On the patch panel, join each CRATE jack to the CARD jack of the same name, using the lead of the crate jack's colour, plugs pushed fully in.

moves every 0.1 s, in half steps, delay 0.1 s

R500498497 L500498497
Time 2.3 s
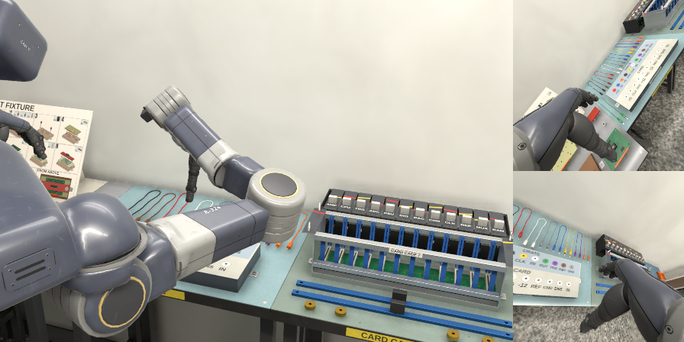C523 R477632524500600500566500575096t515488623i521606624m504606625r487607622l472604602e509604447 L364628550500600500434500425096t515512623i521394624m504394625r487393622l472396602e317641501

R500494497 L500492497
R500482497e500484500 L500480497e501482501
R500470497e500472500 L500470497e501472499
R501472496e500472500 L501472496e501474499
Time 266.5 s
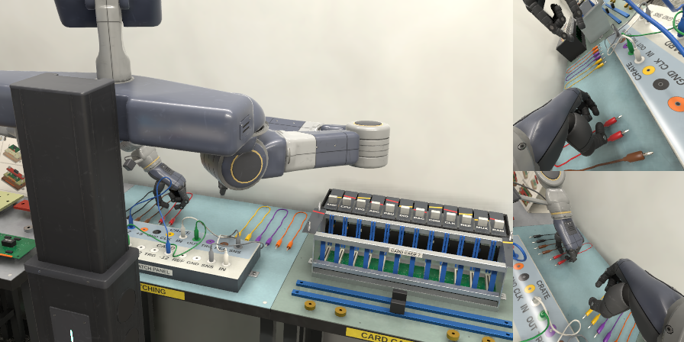C523 R479662591483598497483500599012t515528624i515566625m507543574r490540566l479539560e560606523 L441691614500600500401500514006t517468606i518438608m506456574r490460566l478460559e351616586

L493536459501504507500
L496536470
L499532487500502503500e510512504
L499524499e510510504
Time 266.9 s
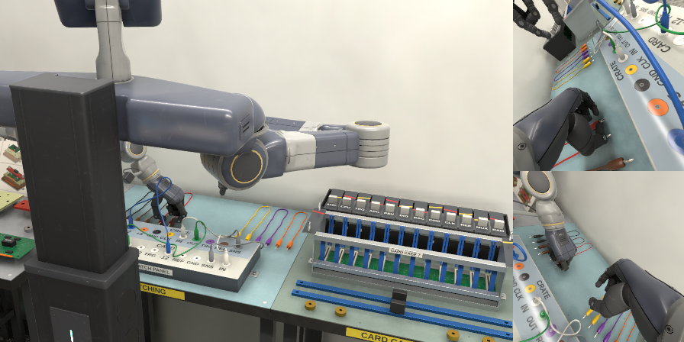C523 R479662591483598497483500599012t515528624i515566625m507543574r490540566l479539560e560606523 L440699607496600501402496517006t517468606i518438608m506456574r490460566l478460559e351617586

L500514500e504506501
L500506497
hold
hold
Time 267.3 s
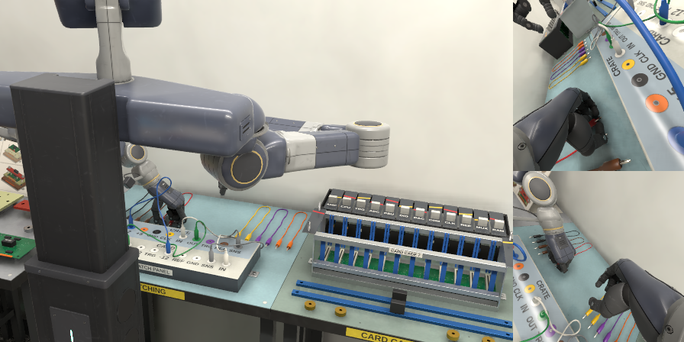C523 R479662591483598497483500599012t515528624i515566625m507543574r490540566l479539560e560606523 L440702607495600501402495517006t517468606i518438608m506456574r490460566l478460559e352619586

Lt501499500
hold
hold
hold
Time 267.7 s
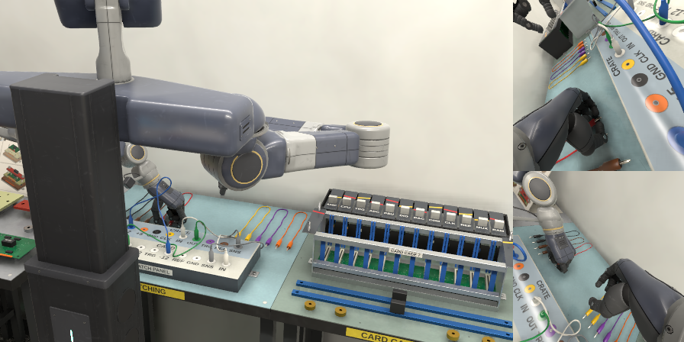C523 R479662591483598497483500599012t515528624i515566625m507543574r490540566l479539560e560606523 L440702607495600501402495517005t518467606i518438608m506456574r490460566l478460559e352619586

hold
Lt500499500i500502500
Lt499496500i500505500
hold
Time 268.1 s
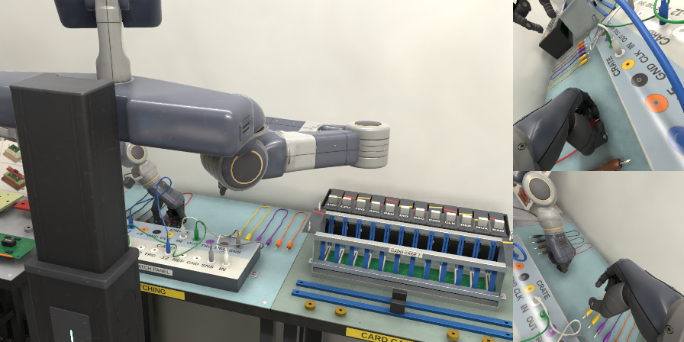C523 R479662591483598497483500599012t515528624i515566625m507543574r490540566l479539560e560606523 L440702607495600501402495517004t518467606i518439608m506456574r490460566l478460559e352619586

Li501505500
Lt500498500i501505500
Li500505500
Lt500502500i500501499
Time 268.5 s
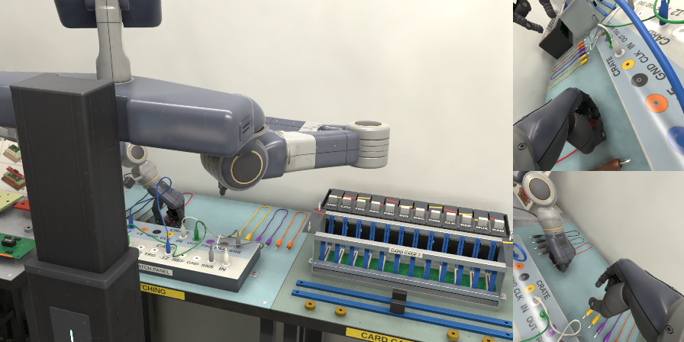C523 R479662591483598497483500599012t515528624i515566625m507543574r490540566l479539560e560606523 L440702607495600501402495517000t517463606i519445608m506456574r490460566l478460559e352619586

Lt500499499i500503498m500500499r500500499
Lt501496498i501505497m500500497r500500497l500500497
L500502497t501494497i501506497l501500497
Lt501496498i501504498m500500497r500500497
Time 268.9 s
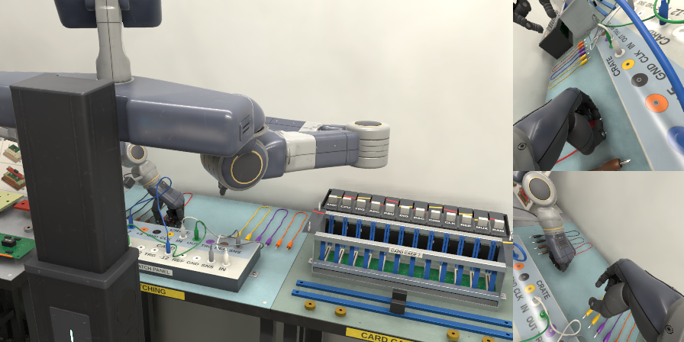C523 R479662591483598497483500599012t515528624i515566625m507543574r490540566l479539560e560606523 L440702607495600501402495517000t517463606i519448607m506456572r490460564l478460558e352619586

Lt501496498i501504498m500500497r500500497l501499498
Li501505498m500500497l501499498
L500500500m500500497r500500497l500500498
Lt500496498m500500497r500500497l500500498
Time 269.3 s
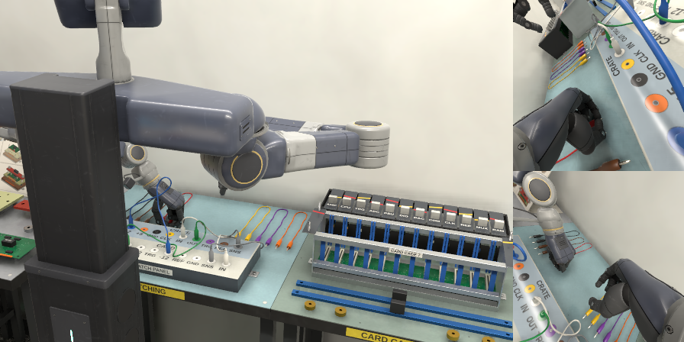C523 R479662591483598497483500599012t515528624i515566625m507543574r490540566l479539560e560606523 L440703607495600501402495517000t518462606i520449607m506456569r490460561l479460555e352619586

hold
L499502499t500495498m500500497r500499498l500499498
hold
hold
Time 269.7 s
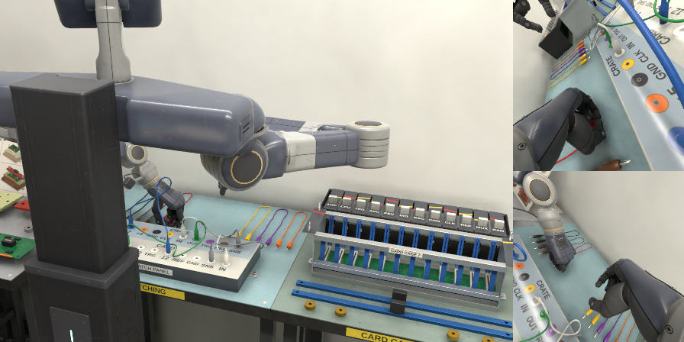C523 R479662591483598497483500599012t515528624i515566625m507543574r490540566l479539560e560606523 L440703607495600501402495517000t518462606i520449607m507456565r490459558l479459553e352619586

Lm500499498r500499499l500499499
L499500499
hold
Lr499499499l500500499
hold
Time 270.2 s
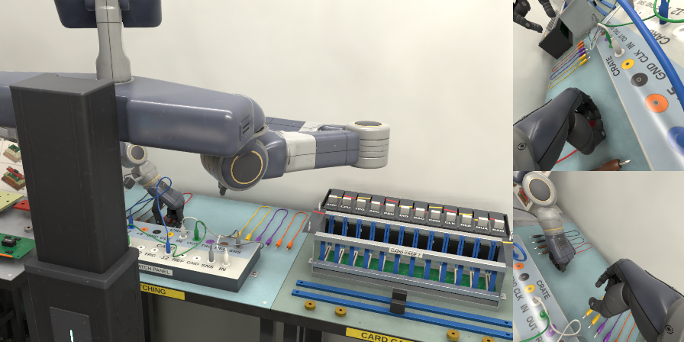C523 R479662591483598497483500599012t515528624i515566625m507543574r490540566l479539560e560606523 L440703607495600501402495517000t518462606i519449607m507455563r490458557l478458551e352619586

L500502500
hold
hold
hold
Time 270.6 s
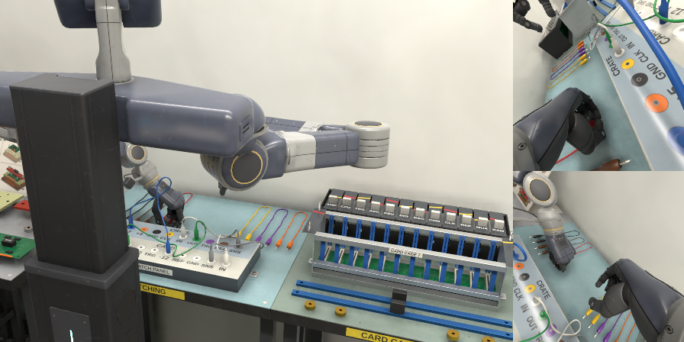C523 R479662591483598497483500599012t515528624i515566625m507543574r490540566l479539560e560606523 L440703607495600501402495517000t518462606i519449607m507455563r490458556l478458551e352619586

Re499522499
Re497552494
Re493568493
Re489574491
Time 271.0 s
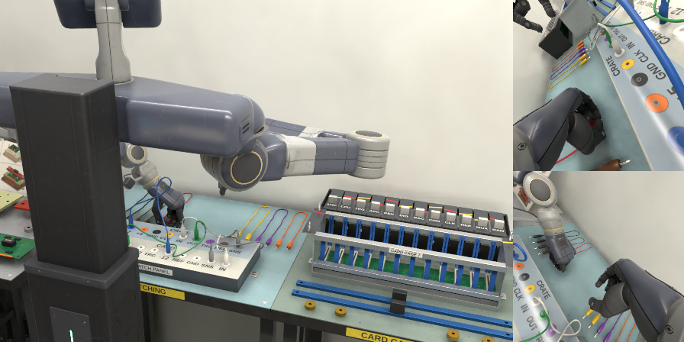C523 R479662591483598497483500599012t515528624i515566625m507543574r490540566l479539560e559611523 L440703607495600501402495517000t518462606i520449607m507455563r490458556l478458551e352619586

Re483574491
Re479572493
Re475570494
Re476556496
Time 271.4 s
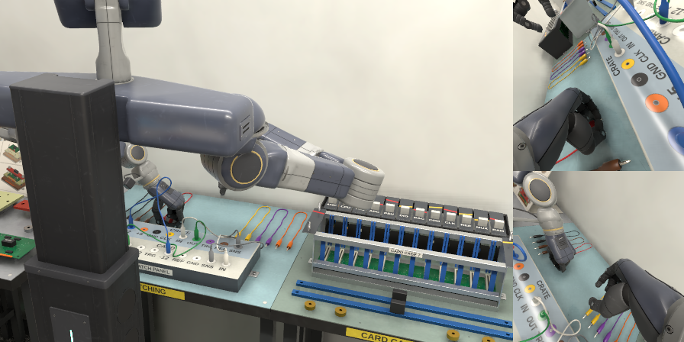C523 R479662591483598497483500599012t515528624i515566625m507543574r490540566l479539560e556627521 L440703607495600501402495517000t518462606i520449607m507455563r490458556l478458551e352619586

hold
hold
hold
L500484500501500499500
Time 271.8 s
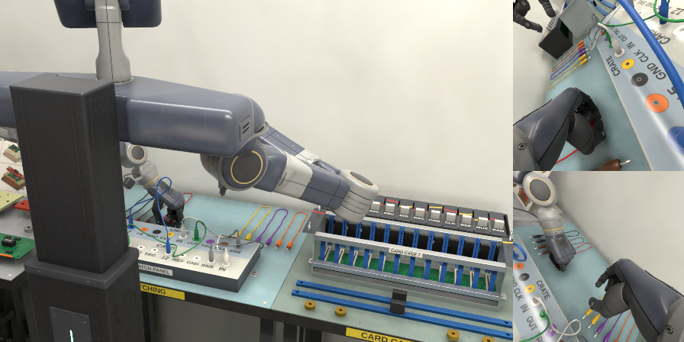C523 R479662591483598497483500599012t515528624i515566625m507543574r490540566l479539560e553634520 L440703607495600501402495517000t518462606i520449607m507455563r490458556l478458551e352619586

L501466501503504497500
L504458504507514496500
L508460509513524493500
L510464513516528490500
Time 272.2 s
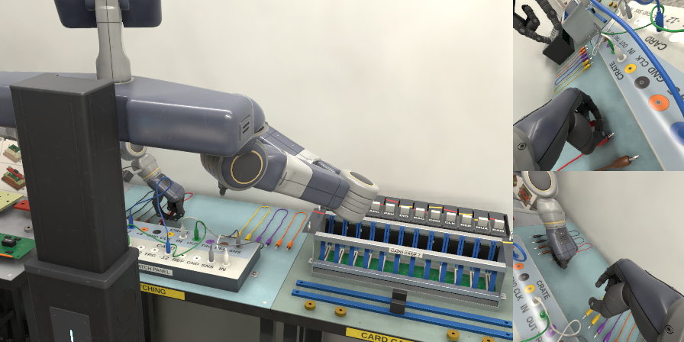C523 R479662591483598497483500599012t515528624i515566625m507543574r490540566l479539560e553634520 L441696608498600505403496524000t518462606i519449608m507455563r490458556l478458551e351617586

L510470516514528489500e499504499
L510472516517528489500
L508474514517530489500
L508476514517530489500
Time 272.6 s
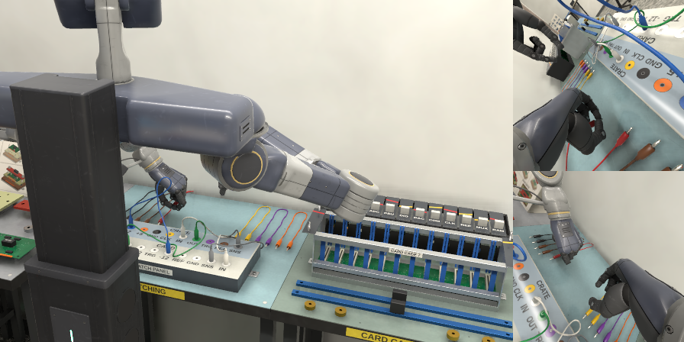C523 R479662591483598497483500599012t515528624i515566625m507543574r490540566l479539560e553634520 L443689612508598517410500545000t518462606i519449608m507455563r490458556l478458551e351618585

L508478514517528486500
L510480513518526485500
R500500500 L507482513518526485500e500516494
R497500511497500506500 L508482511518526485500t500496498i501505496r500499500e501514496
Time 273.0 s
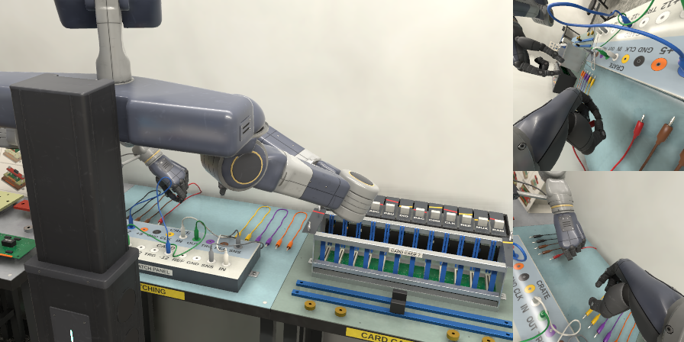C523 R479662591483598497483500599012t515528624i515566625m507543574r490540566l479539560e553634520 L446685616523594527422502562000t518462606i519449608m507455563r490458556l478458551e350622584

R496502524496500513500 L508484511517524483500e503520494
R493502541493502521500 L508486514517524483500e506524494
R490504555489504528500 L507488513516526482500e504524493
R487504561487506532500 L507488513517526480500
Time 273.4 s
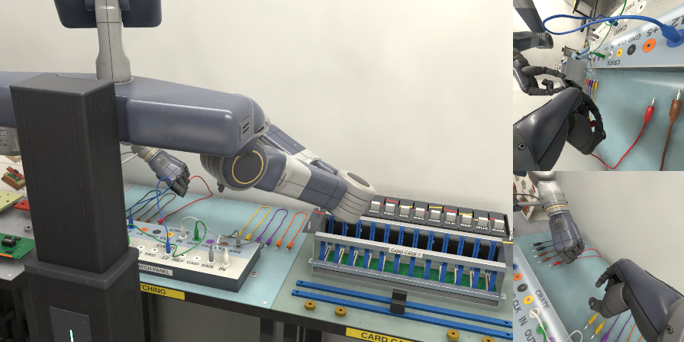C523 R478663598471596493484503599012t515528624i515566625m507543574r490540566l479539560e552635522 L448681619541586532436502576000t518462606i519449608m507455563r490457556l478458551e350626582

R488506562487506532500 L507490513516524479500
R488506562489504534500 L507490513514524477500
R488506562489504534500 L508492511514524477500
R487508564487506532500 L508492511513522479500
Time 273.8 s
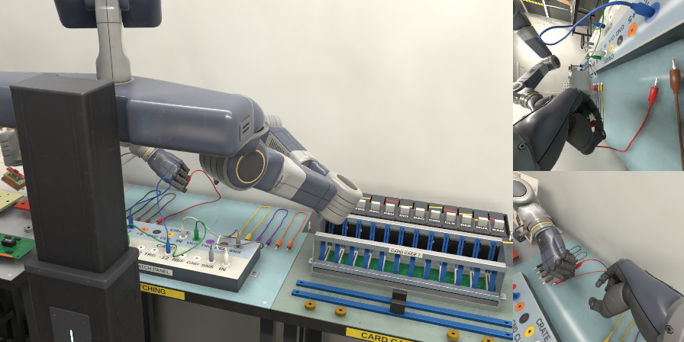C523 R474664612448584485485509599012t515528624i515566625m507543574r490540566l479539560e546639528 L450679623560574532451502587000t518462606i519449607m507455563r490457556l478458551e352632581

R484510561487506532500 L506492511511520480500
R477518556489506531500 L504494507510516484500
R469528548491504525500 L504496504507512490500
R460536525496502516500
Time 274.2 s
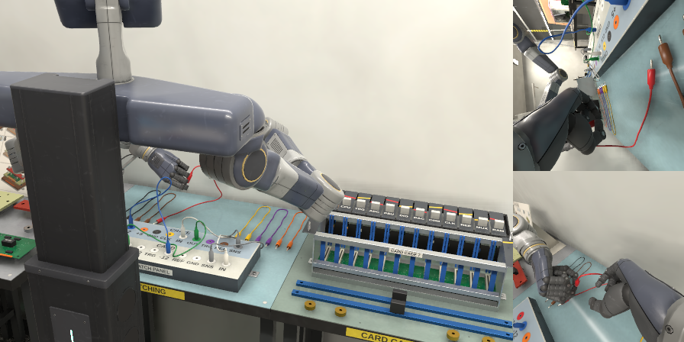C523 R469667625429568479486515598012t515528624i515566625m507543574r490540566l479539560e537642536 L452677625573562528464501593000t518462606i519449607m507455563r490457556l478458551e356636581

R458536506 L501498499501502499500
R459520496500502500500e486504508
R460500494
R465486496
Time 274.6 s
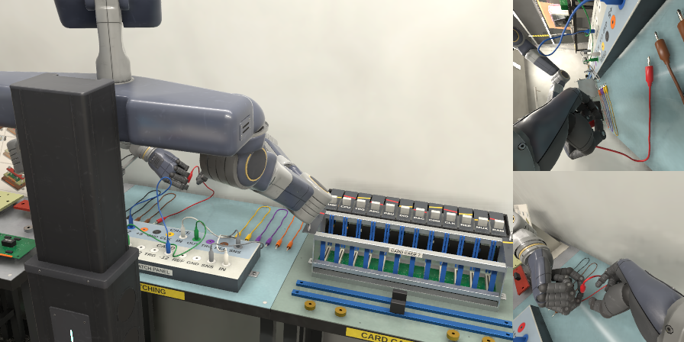C523 R460672627426564479486516598012t515528624i515566625m507543574r490540566l479539560e531645539 L453677625574561527466500594000t518462606i520449607m507455563r490457556l478458551e357637581

R473486496
R486490497
hold
R500498497
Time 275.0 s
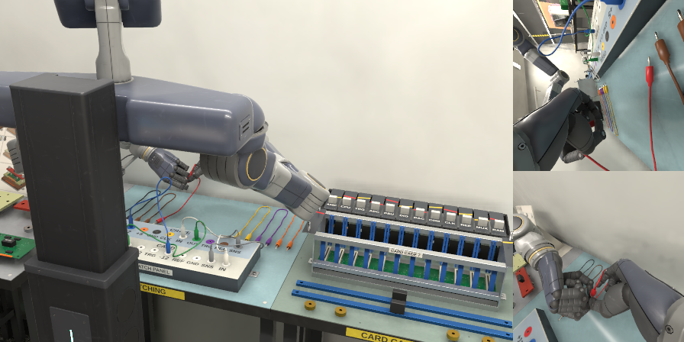C523 R455670627426564479486516598012t515528624i515566625m507543574r490540566l479539560e530644541 L452677625574561527466500594000t518462606i520449607m507455563r490457556l478458551e357637581

hold
hold
hold
hold
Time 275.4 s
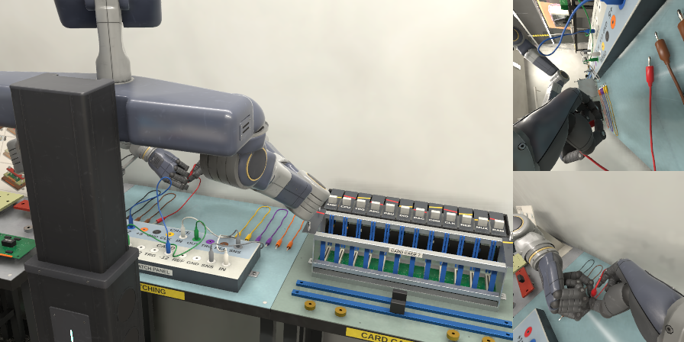C523 R455670627426564479486516598012t515528624i515566625m507543574r490540566l479539560e530644541 L452677625574561527466500594000t518462606i520449607m507455563r490457556l478458551e357637581

R499496496
R499494493
R499496493
hold
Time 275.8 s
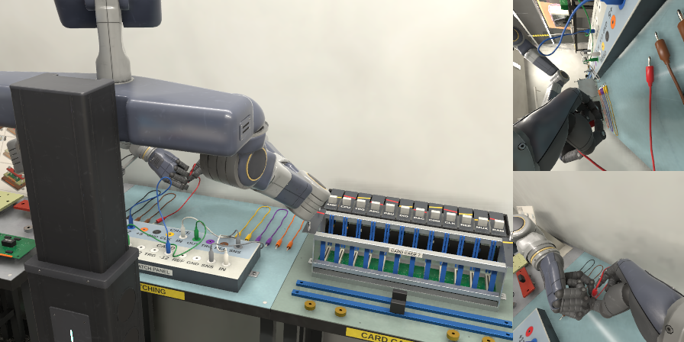C523 R455670626426564479486516598012t515528624i515566625m507543574r490540566l479539560e530644541 L452677625574561527466500594000t518462606i520449607m507455563r490457556l478458551e357637581

hold
hold
hold
hold
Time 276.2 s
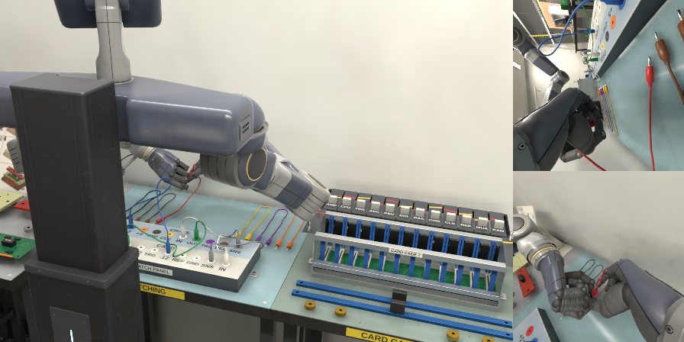C523 R455670626426564479486516598012t515528624i515566625m507543574r490540566l479539560e530644540 L452677625574561527466500594000t518462606i520449607m507455563r490457556l478458551e357637581

hold
Rt500504500i500495500
hold
R499498499t500504500i501495500
Rt500504500i501495500
hold
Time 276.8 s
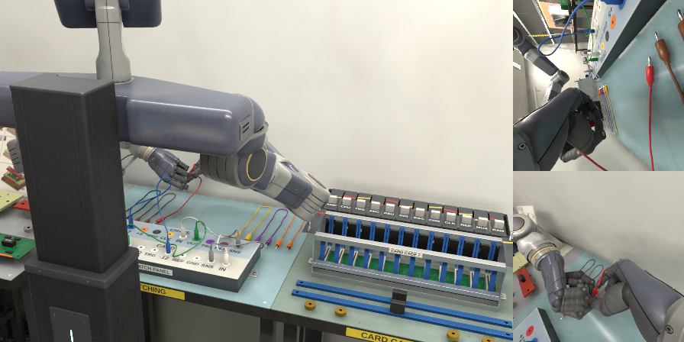C523 R454670626426564479486516598006t515532624i515562625m507544574r490540566l479539560e530644541 L453677625574561527466500594000t518462606i520449607m507455563r490457556l478458551e357637581

Rt500503500i500497500
Rt500506498i501493498r500500499
Rt501516495i502483494m500500497r500500497l500500497 Lt500497499i501506496
Rt503525490i505475489
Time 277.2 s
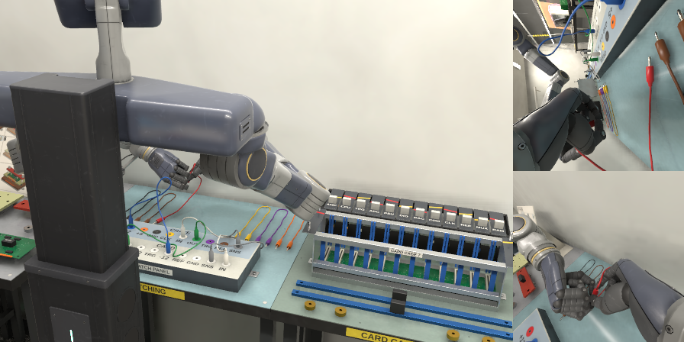C523 R454670626426564479486516598002t515534624i516559626m507544574r490540566l479539560e530644541 L452677625574561527466500594000t518462606i520449607m507455563r490457556l478458551e357637581

Rm500500497r500500497l501500497
Rt502523491i504478490m500500497r500500497l501501498
Rt502515495i503485494m500500497r500500497l501501498
Rt501508498i501492498m500500497r500500497l500500498
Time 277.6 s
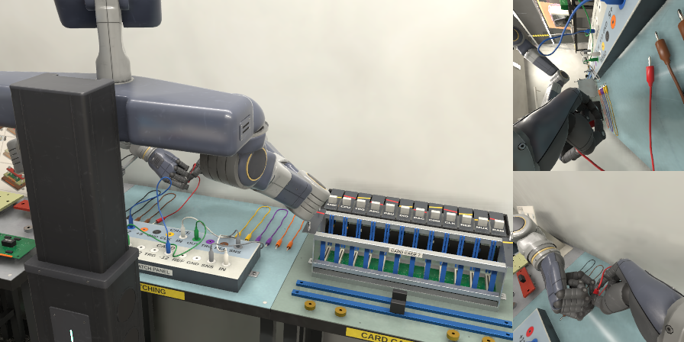C523 R454670626426564479486516598000t515536624i516556625m507544570r490540562l479540556e530644541 L453677625574561527466500594000t517462606i519449608m507455563r490457556l478458551e357637581

Rt501507498i500493498m500500497r500500497l500500498
Rt500506499i500493498m500500497l500500498
Rt501505499i501494498r500501498
Rr499502500l500501500
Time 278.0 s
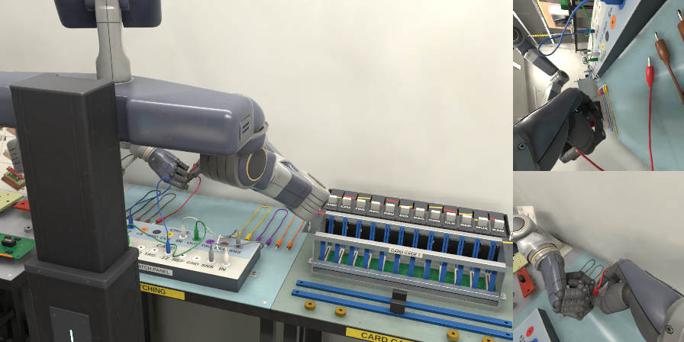C523 R454670626426564479486516598000t515535624i516557626m507544567r490540559l479540554e530644541 L453677625574561527466500594000t517462606i519449608m507455563r490457556l478458551e357637581

Rm500500501
Rr500501501l500500501
Rt500505499m500500502r500500501
Rt500504499i500496499r500500502l500499501
Rt500508498i501492498m500500502
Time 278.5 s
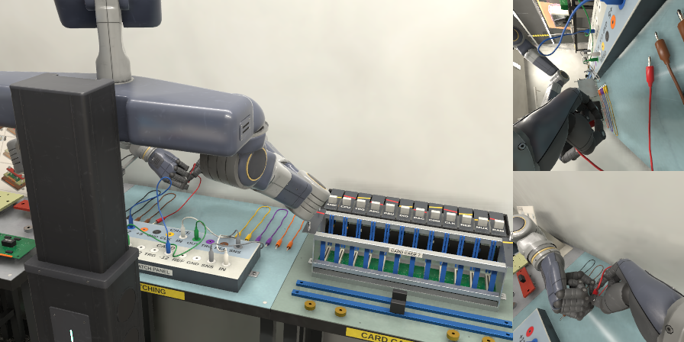C523 R454670626426564479486516598001t515534625i516557626m507544567r490541559l478540554e530644541 L453677625574561527466500594000t517462606i519449608m507455563r490457556l478458551e357637581

Rt501512496i502488496m500500499r500500499
Rt501513496i502487496m500500497r500501497l501501498
hold
Rm500500497r500501497
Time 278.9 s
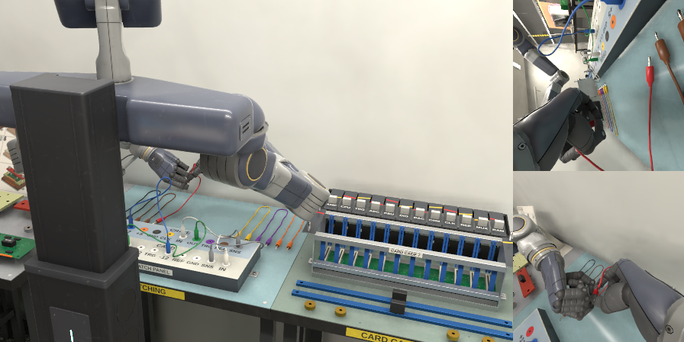C523 R454670626426564479486516598000t515535624i516557626m507544566r490542559l479540553e530644541 L453677625574561527466500594000t517462606i519449608m507455563r490457556l478458551e357637581

Rt501513496i502487495m500501498l500501498
hold
Rt502519493i503481492
Rt503525490i505476489
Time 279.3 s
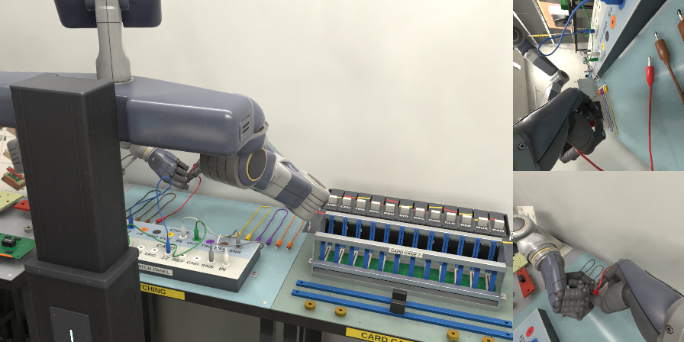C523 R454670626426564479486516598000t515535624i516556626m507545564r490542556l478542551e530644541 L453677625574561527466500594000t517462606i519449608m507455563r490457556l478458551e357637581

hold
Ri505476489
Rr500501499
hold
hold
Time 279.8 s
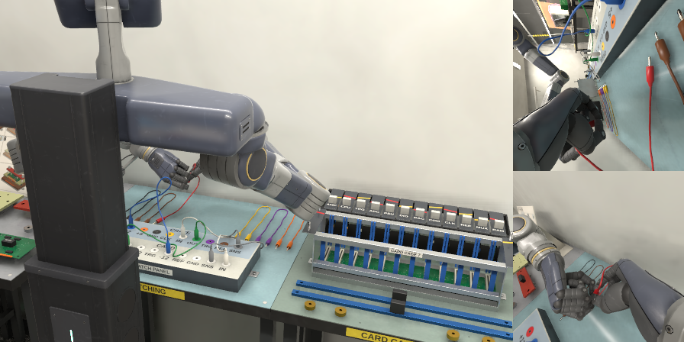C523 R454670626426564479486516598000t515536624i516556626m507545563r490543556l478542551e530644541 L453677625574561527466500594000t517462606i519449608m507455563r490457556l478458551e357637581

Rt503522491i504479490r499500501l500500501
Rt502510496i502491496m499500502l501498502
Rt501497499i500505499m499499508r500498505l500499504
Rt500492500i498509500m499499510r500497508l500498505
Rt500491500i498510500l500499504
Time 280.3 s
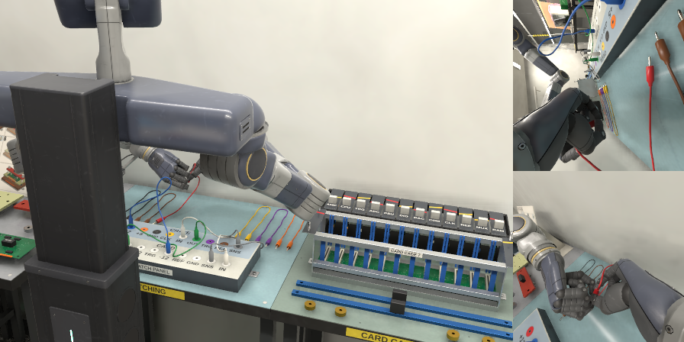C523 R454670626426564479486516598002t515535624i516559625m506544568r490542559l478540554e530644541 L453677625574561527466500594000t517462606i519449608m507455563r490457556l478458551e357637581

Ri498508500m500499503r500499505
Rt500497500i500503500m500500501l501500502
Rt500499501r500500502
Ri500499500l500500502
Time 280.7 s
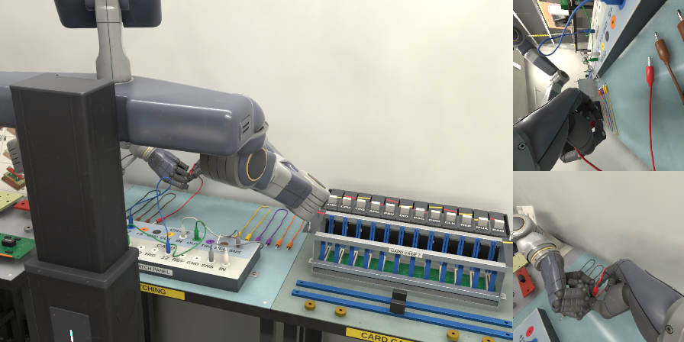C523 R454670626426564479486516598012t515528624i515567625m506544574r490540565l478539557e530644541 L452677625574561527466500594000t518463606i519449608m507455563r490457556l478458551e357637581

hold
Rl500500501
hold
hold
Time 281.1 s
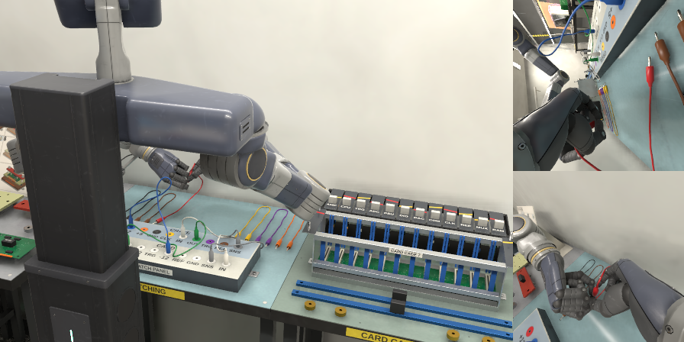C523 R454670626426564479486516598012t515528625i515566625m506544574r490540566l478539559e530644541 L452677625574561527466500594000t518463606i519449608m507455563r490457556l478458551e357637581

hold
hold
hold
Rt501499500
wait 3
R501500499t501502500i500499500
R501502501t501505500i501491500
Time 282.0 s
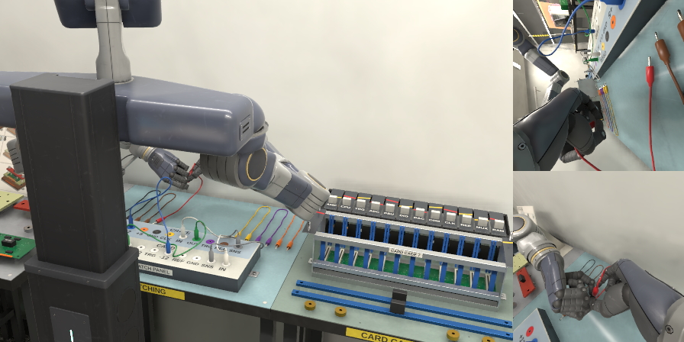C523 R454670626426564479486516598012t515528624i515566625m506544574r490540566l478539559e530644541 L452677625574561527466500594000t518463606i519449608m507455563r490457556l478458551e357637581

Rt500505500i500493500
Rt499504500i500496500
Rt499504500i500497500
Rt500503499i500497499r500500499
